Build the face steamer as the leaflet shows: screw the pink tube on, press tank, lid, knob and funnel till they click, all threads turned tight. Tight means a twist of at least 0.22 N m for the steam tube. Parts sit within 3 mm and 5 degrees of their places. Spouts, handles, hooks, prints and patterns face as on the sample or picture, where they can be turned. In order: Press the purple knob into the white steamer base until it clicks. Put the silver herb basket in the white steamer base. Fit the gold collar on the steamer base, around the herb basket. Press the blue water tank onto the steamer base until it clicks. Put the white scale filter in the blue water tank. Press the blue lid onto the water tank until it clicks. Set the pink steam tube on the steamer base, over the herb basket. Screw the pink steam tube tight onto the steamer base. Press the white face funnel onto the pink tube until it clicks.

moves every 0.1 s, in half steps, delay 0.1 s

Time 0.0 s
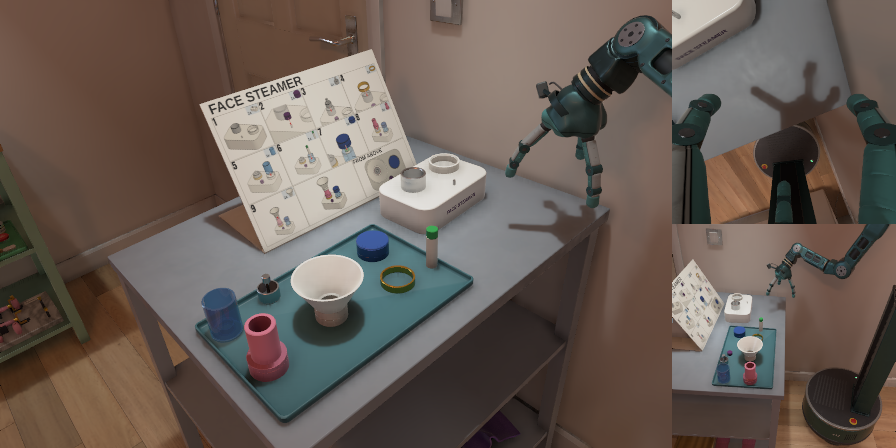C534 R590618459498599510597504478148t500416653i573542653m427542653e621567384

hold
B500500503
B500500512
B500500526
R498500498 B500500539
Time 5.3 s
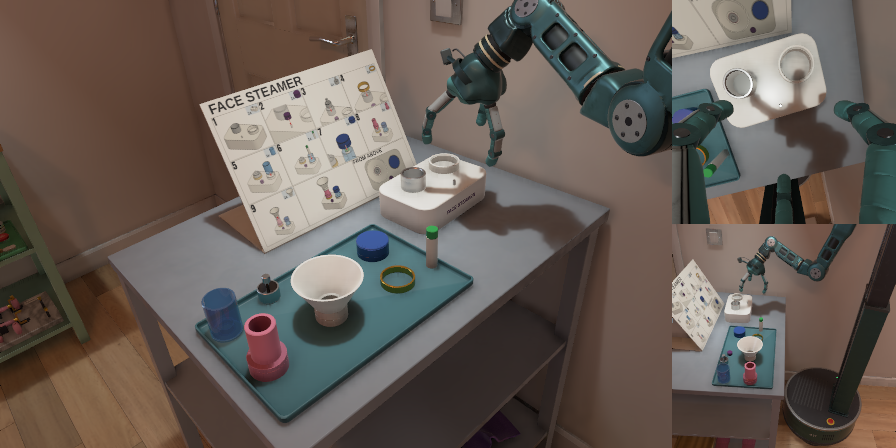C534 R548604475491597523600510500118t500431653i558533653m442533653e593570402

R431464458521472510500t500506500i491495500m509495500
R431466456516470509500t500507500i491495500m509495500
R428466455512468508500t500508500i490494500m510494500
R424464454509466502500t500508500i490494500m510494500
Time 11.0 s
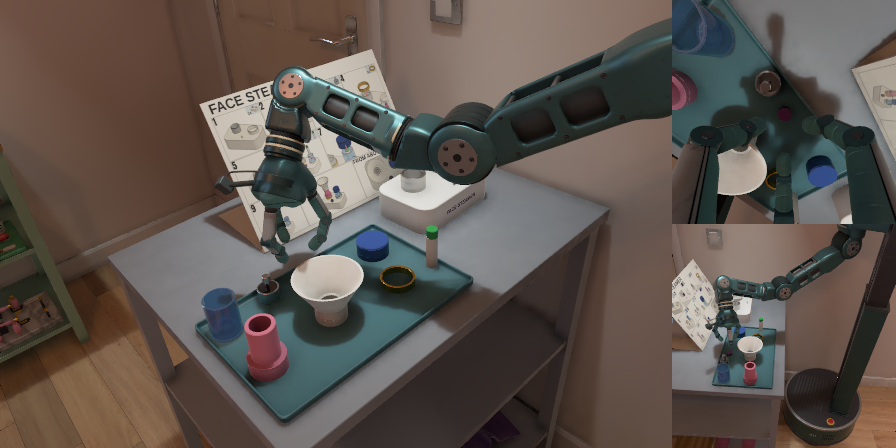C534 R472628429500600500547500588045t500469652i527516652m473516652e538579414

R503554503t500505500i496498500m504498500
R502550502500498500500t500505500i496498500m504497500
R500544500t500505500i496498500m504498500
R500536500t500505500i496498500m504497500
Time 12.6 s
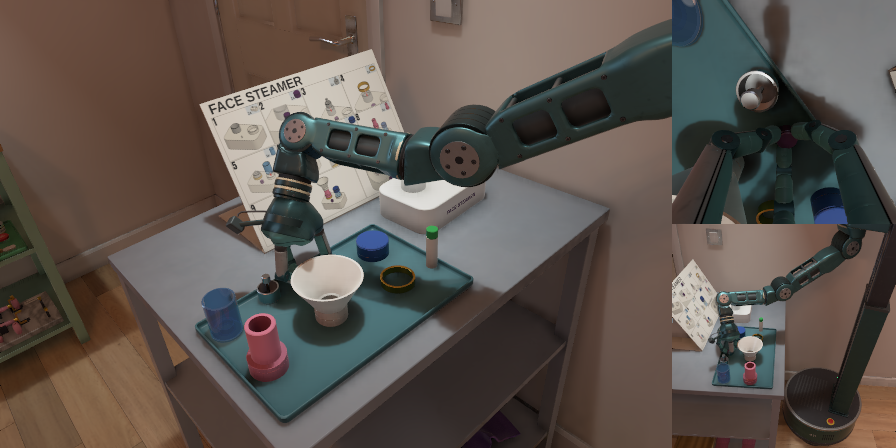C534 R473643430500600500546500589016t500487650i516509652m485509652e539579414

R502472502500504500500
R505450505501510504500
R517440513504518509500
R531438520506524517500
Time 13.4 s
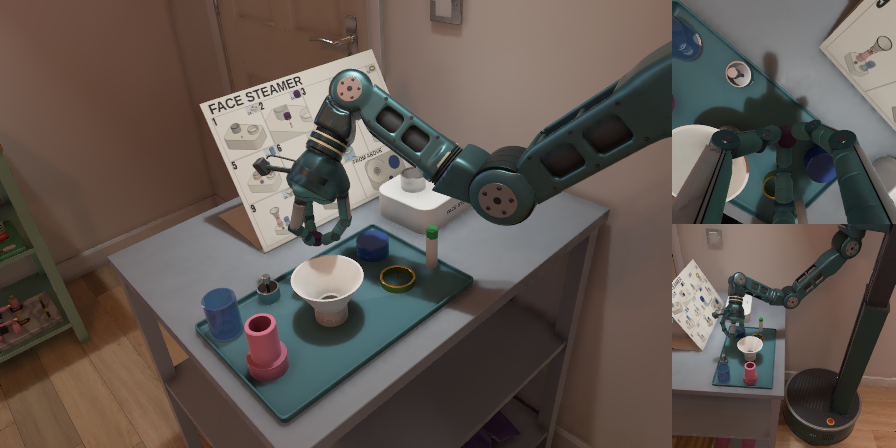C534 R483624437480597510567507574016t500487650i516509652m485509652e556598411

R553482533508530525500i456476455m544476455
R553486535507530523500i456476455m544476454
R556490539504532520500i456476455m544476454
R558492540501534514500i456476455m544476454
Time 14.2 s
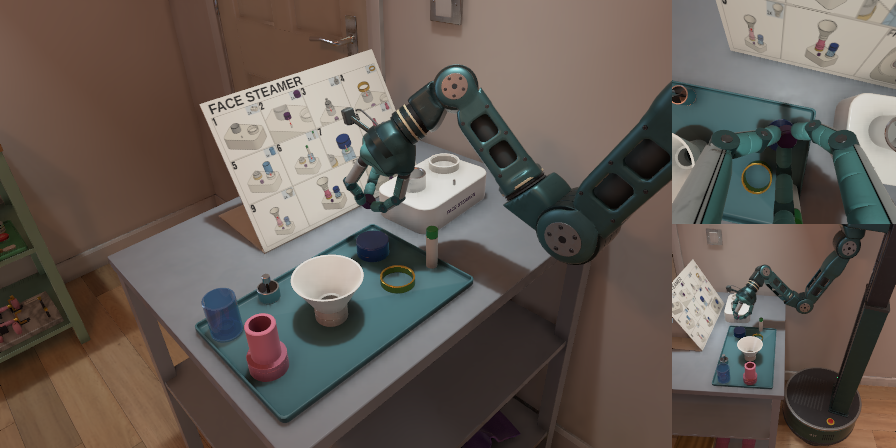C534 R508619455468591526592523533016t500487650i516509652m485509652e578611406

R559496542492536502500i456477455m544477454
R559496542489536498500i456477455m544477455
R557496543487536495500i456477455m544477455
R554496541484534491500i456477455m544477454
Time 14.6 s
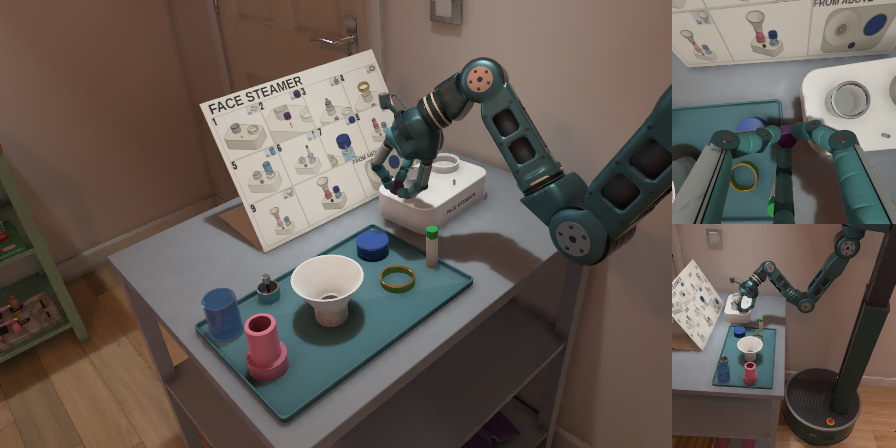C534 R521619464475593526597525505016t500487650i516509652m485509652e582611408

R552498540481530488500i456477455m544477454
R550498540478530486500i456477455m544477454
R550500540478530484500i455477455m544477454
R552500540478528484500i455477454m544477454
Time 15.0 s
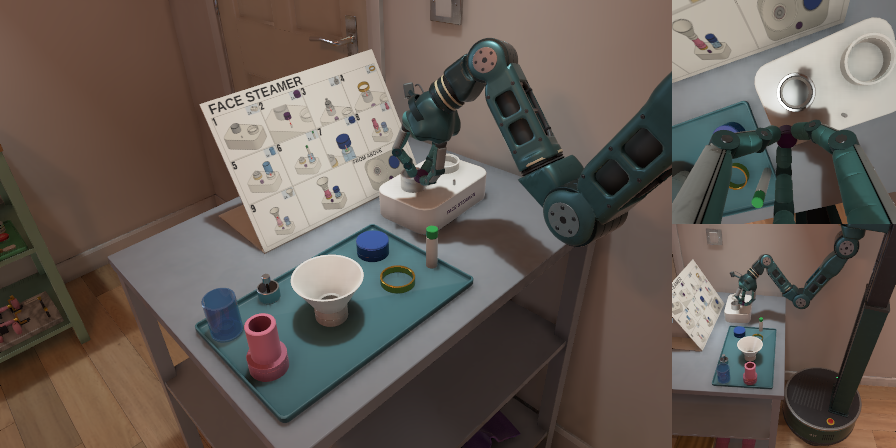C534 R532619472489598515597514480016t500487650i516509652m485509652e581607416

R557504543478528486500i455477454m544477454
R562508548479528488500i455477454m545477454
R554516541486524491500t500530479i455477455m545477454
R540522530492518494500i455477454m545477454
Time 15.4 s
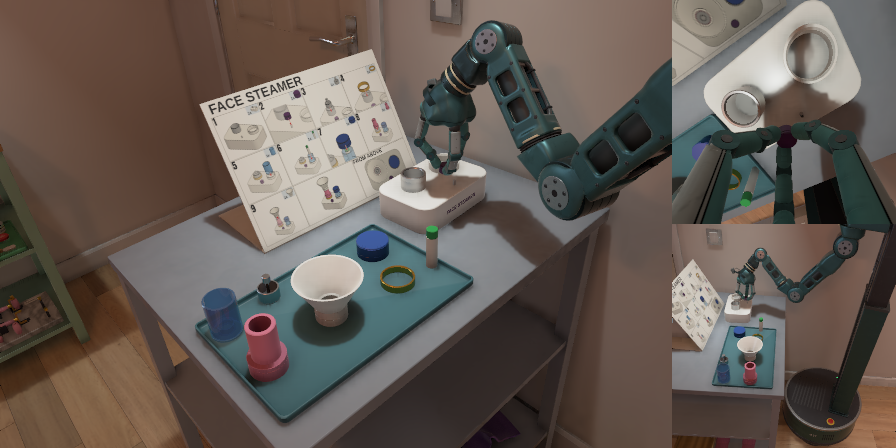C534 R545620481499600501591502460016t500487650i516509652m485509652e583603425

R520518516497510497500i455477454m545477454
R507506505i455477454m545477454
Ri455477454m545478453
Ri455477454m545478453
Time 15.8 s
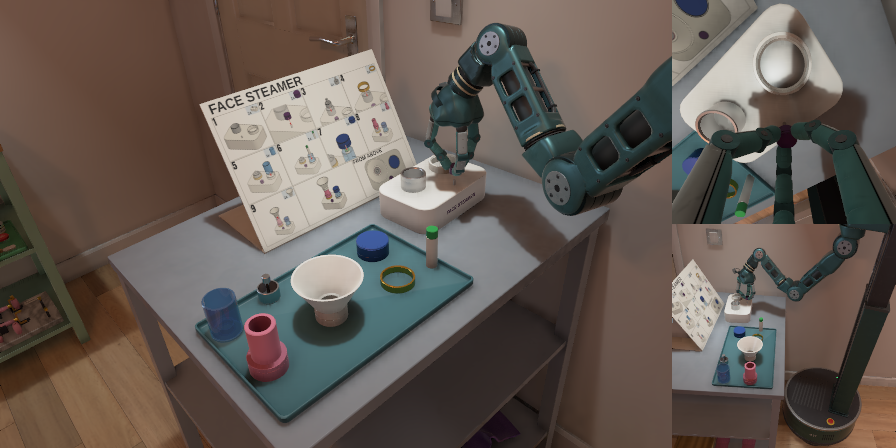C534 R548623483500600500590500455016t500487650i516509652m485509652e584603425

R500502500i455477454m545478453
R498508498i455477453m545478453
R495516497i455477453m545478453
R496520499500500498500i455478453m545478453
R498520500t500530480i455478454m545478454
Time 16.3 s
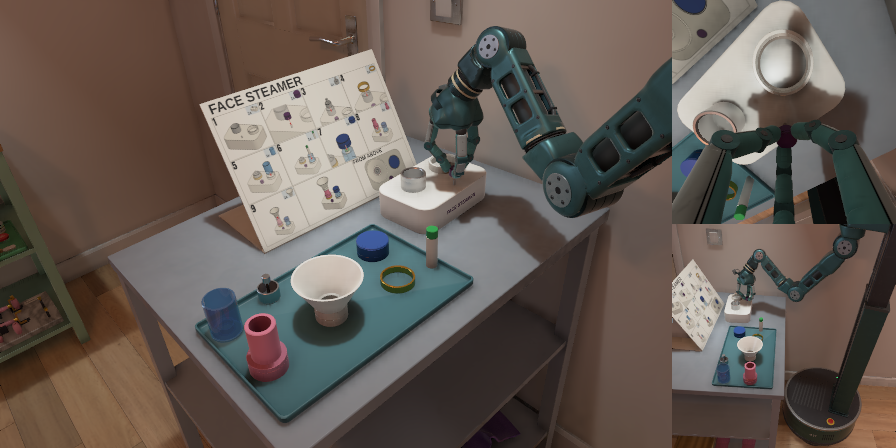C534 R547625483500600500590500455016t500487650i516509652m485509652e584604424

R500520500i455478454m545478454
R500520500i455478454m545478454
R500520500i455478453m545478453
R500520500i455478454m545478454
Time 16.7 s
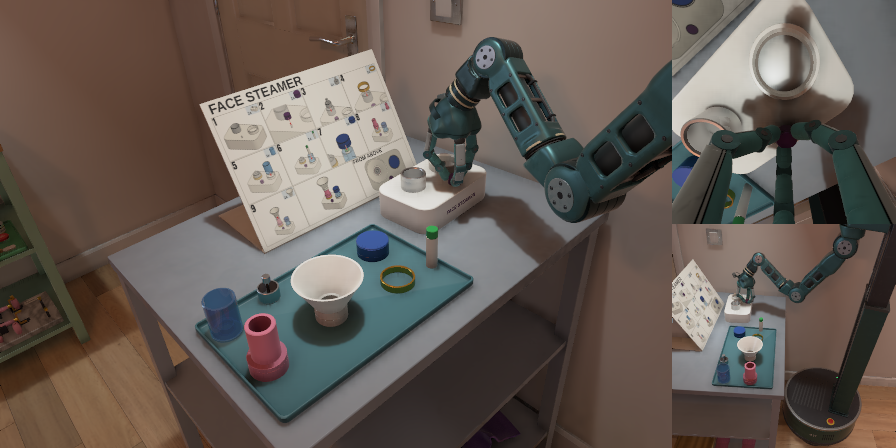C534 R547629483501600500590499455016t500487651i515509652m485509652e584605422

R500526498i456478455m544478454
R500530500i456478456m545478455
R500532500t500530479i456478456m544478456
R500530500t500534474i458476459m542476460
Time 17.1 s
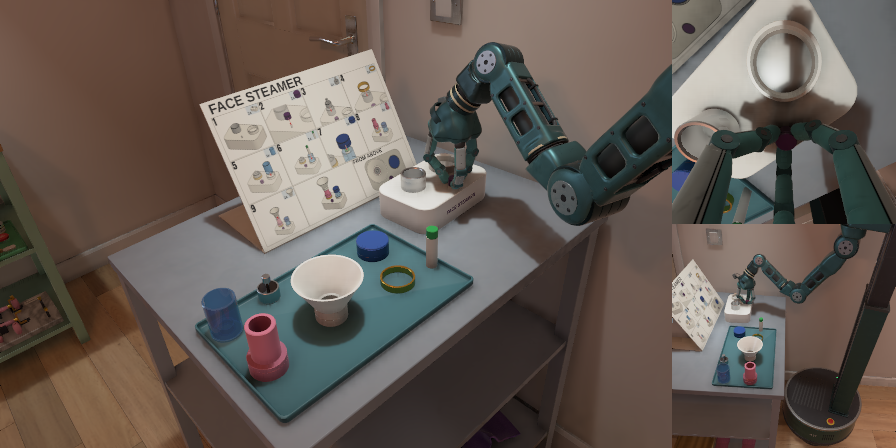C534 R547630483500600501590500455015t500486651i515509651m485508650e585605422

hold
hold
R500530498
hold
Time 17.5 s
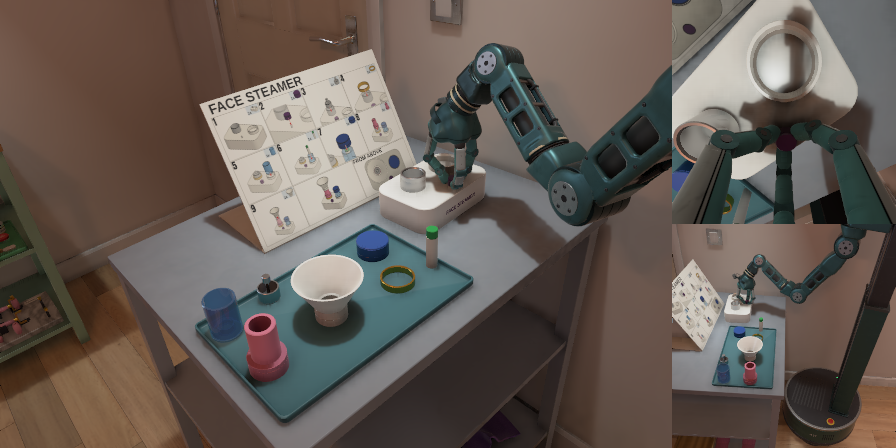C534 R547630483500600501590500455015t500487650i515509651m485508650e584605422

Rt500531477i461477464m539478465
R500522498t500515492i479488488m521488488
R500512498t500499500i499500500m501500500
R500506500t500499500i500500501m500500501
R500502500t500499500i501500500m499500500
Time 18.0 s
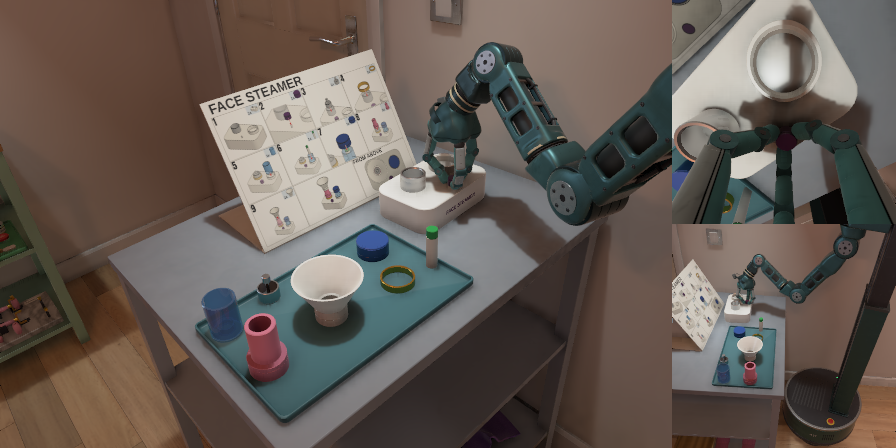C534 R547630483501600500589499455019t500484651i517510651m484509651e584605422

R500500498t500499500m499500500
R500498498t500497499i502501499m498501499
R497480497500498502500t500491501i505503500m495503500
R493456495t500490501i506504500m494503501
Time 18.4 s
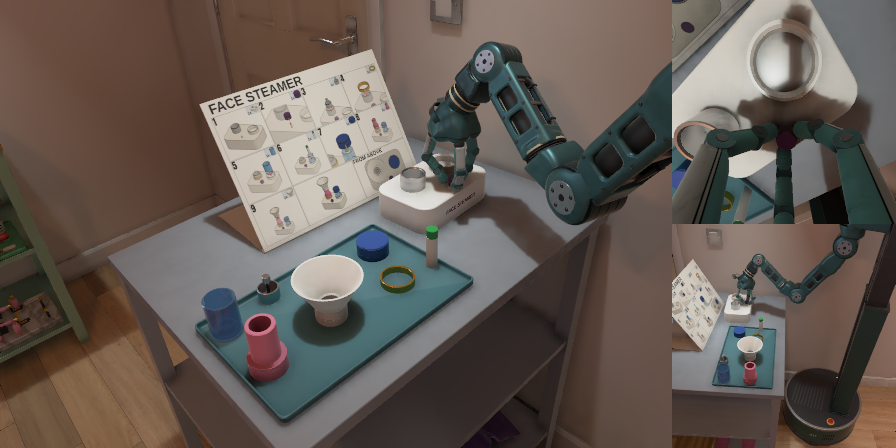C534 R547629483501600500590499456026t500480651i520512652m481511651e584605422

R473442481508496506500t500493502i506503501
R446442461515492511500t500498501i501501501m498501501
R428456446519488518500
R419474440521488522500
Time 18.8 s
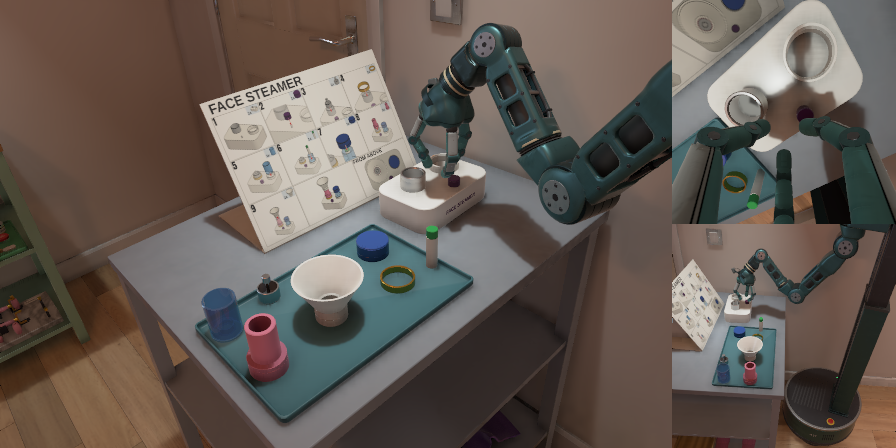C534 R537617476492599509592511462037t500474652i524514653m477513652e581605420

R416488437522488524500
R414496437520486526500
R415502439515484523500
R415504439508484519500t500499500
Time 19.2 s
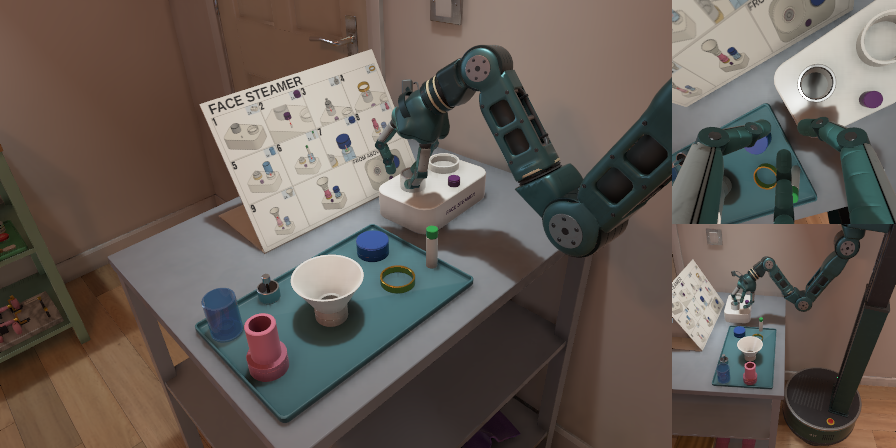C534 R518616463474594522591532474036t500474652i523513653m477513652e580611407

R413504440503484514500
R411506440500484510500
R411506440498484509500
R413506440497484505500
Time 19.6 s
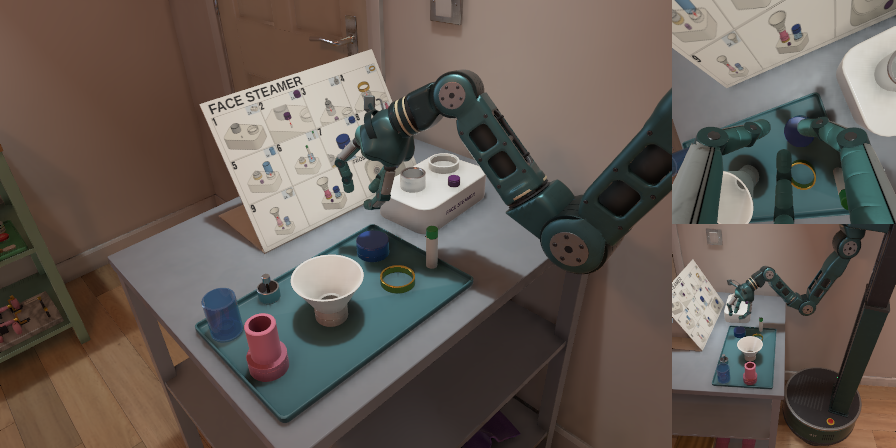C534 R498616450464591519591539485036t500473652i523513653m477513652e575611402

R411506440493484497500
R409506443489484488500
R409508443487484480500
R409510443486486476500
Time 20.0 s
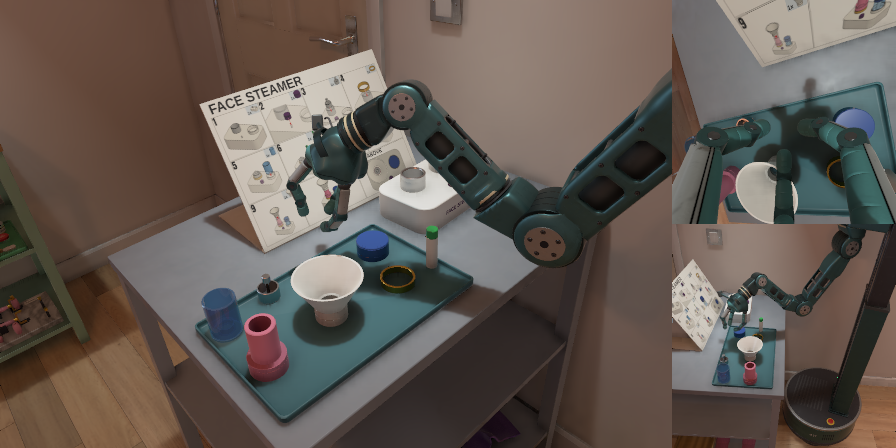C534 R479618437470595509595531494036t500473652i523513653m477513652e561604403

R413514442489488478500
R418518445492488481500
R437522457495492487500
R459526474499494494500
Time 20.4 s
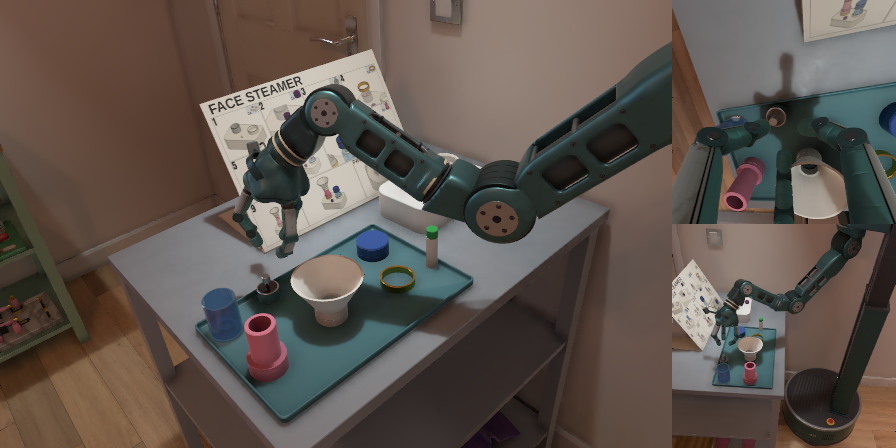C534 R462622425484599500599516500036t500473652i523513653m477513652e545593402

R481520488
hold
R500502500
hold
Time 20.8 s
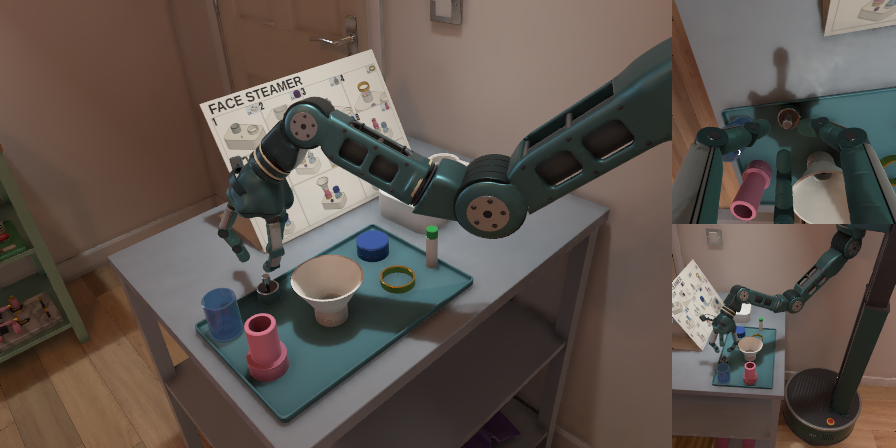C534 R459625423485599500599515501036t500473652i523513653m477513652e544592401

Rt500501500i499499500
R500512500t500505500i495497500m504498500
R502528500
R502538500t500505500i495497500m504498500
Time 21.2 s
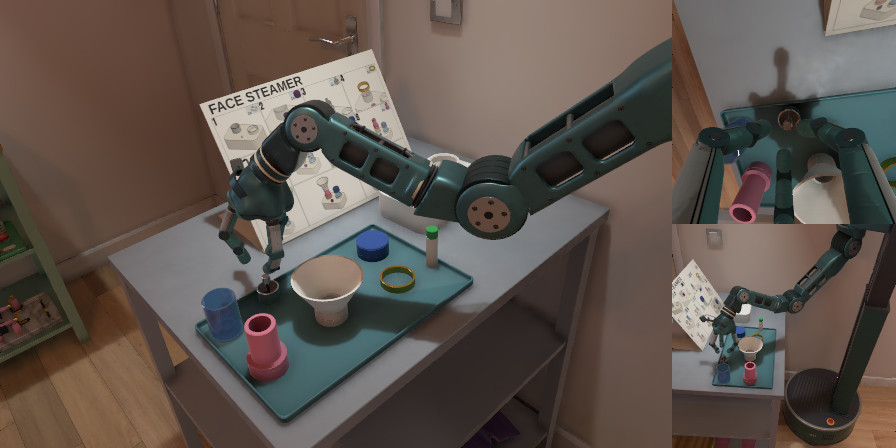C534 R459628423485599500599515501030t500477652i520511653m480512652e545593401

R500534500t500505500i495497500m504498500
R500528500t500505500i495497500m504498500
R500522500t500505500i495497500m504498500
R500516500498500500500t500505500i495497500m504498500
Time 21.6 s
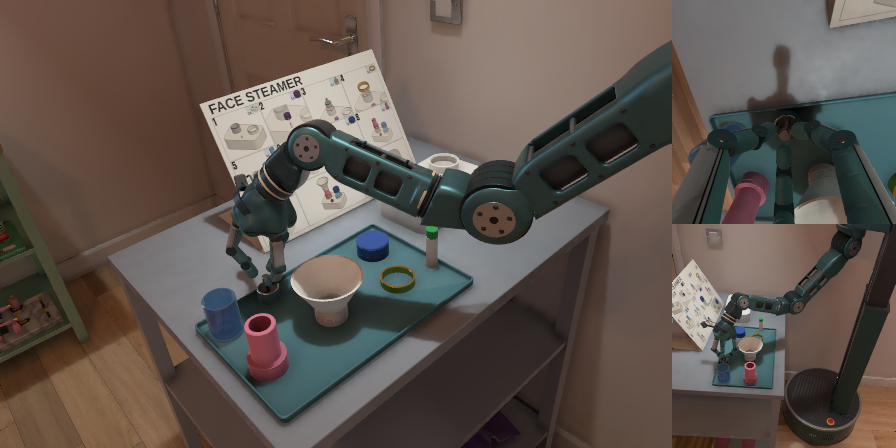C534 R459634423485599500599515501018t500483652i514508653m484509652e546594401

R500510500t500505500i495497500m504498500
R500508500t500505500i495497500m504498500
Rt500503500i499499499m504497500
Rt500504498i493496496m506497497
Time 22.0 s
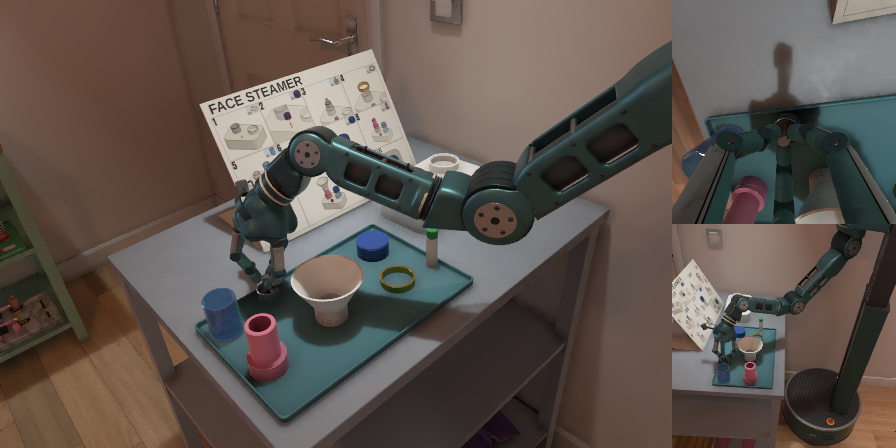C534 R459636423484599499599516501011t500487653i511506654m486508653e546595401

R502502500t500510494i486492491m513492492
Rt500513492i482490488m517491489
Rt500511494i485492491m514492491
Rt500510495m513492492
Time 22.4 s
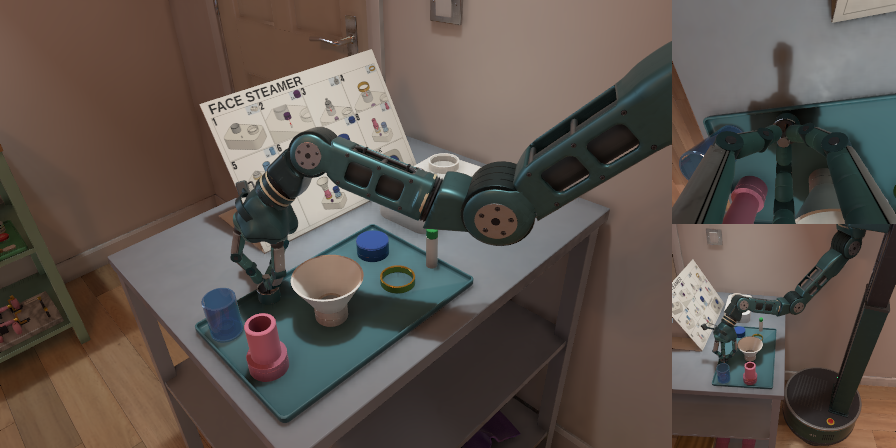C534 R460636423484599499599516501008t500488652i510506652m488507652e547595401

hold
R500498500
R503482503
R508460506500500502500
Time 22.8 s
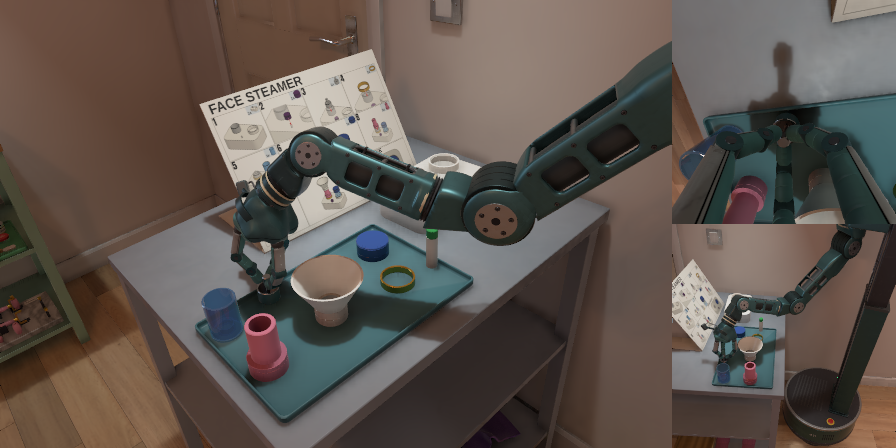C534 R460635423484599499599516501008t500488652i510506652m488507652e547595401

R526446525504500507500
R553448545507500515500
R571456560509502523500t500511494i485491491m515491491
R578462562512502526500t500513493i483490489m517490489
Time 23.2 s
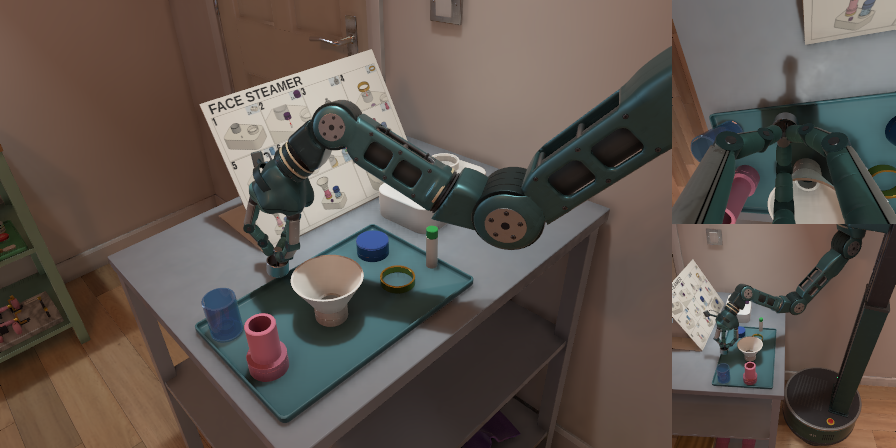C534 R469624432474596504596526502008t500488652i510506652m487507652e555601403

R578468564515502523500t500514492i481489487m519489487
R576474565515502519500
R575476567512502510500
R577478567508502500500
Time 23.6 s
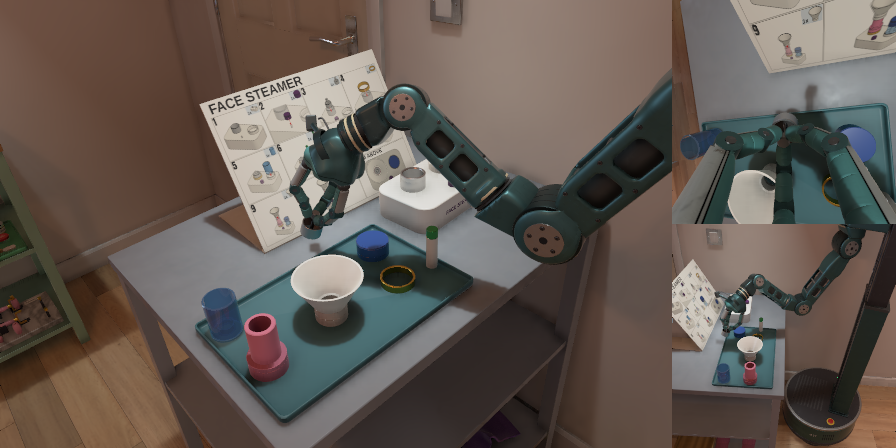C534 R486618446461591514592539504008t500489651i510505652m488507652e569608405

R577478569505504495500t500513493i482490488m519489488
R575476569505504493500t500509495i487493492m514492492
R573476568499502486500i487493492
R575478569493502479500
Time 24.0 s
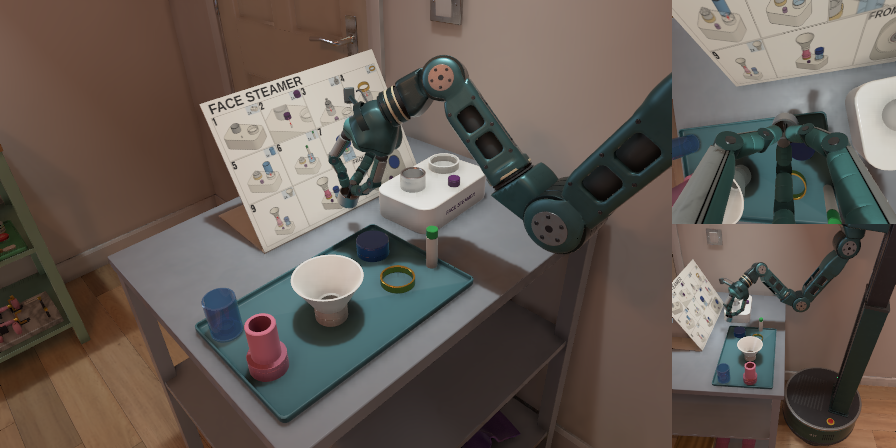C534 R502613461466592517594534503008t500488652i510506652m488507652e573606413

R573478570486500476500t500511494i485492491m515491491
R574480572482500473500t500510495i486492492m514492492
R573486570480500476500i487493492
R570492566483500479500t500511495i485492492m515491491
